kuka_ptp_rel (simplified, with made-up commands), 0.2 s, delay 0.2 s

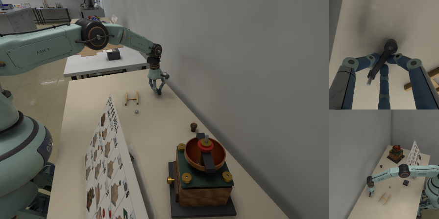R joints -24 70 41 -4 59 -154, 621 293 793, 5 1 -100, -100 -1 -5, 15, tips 0 -18 147, 11 7 145, -13 8 145. Torso joints 277. Base. Camera 319 -600 1303, 30 76 -57, 93 -37 -1

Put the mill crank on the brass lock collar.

PTP_REL {A1 2.61, A2 -6.76, A3 9.00, A4 0.68, A5 -2.08, A6 7.84}
GRIP(0.4)
